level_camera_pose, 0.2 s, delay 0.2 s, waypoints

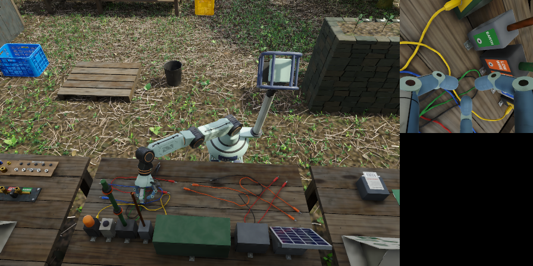R -294 1256 672, -7 84 -54, -88 -30 -35, 28, tips 0 -22 133, 19 11 133, -19 11 133. Base. Camera 1359, 0 74 67, 100 0 0
R426814418493584446412470465028t500500500i500500500m500500500 B500500500

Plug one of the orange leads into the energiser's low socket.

R435810421482590460404476489028 B500501500
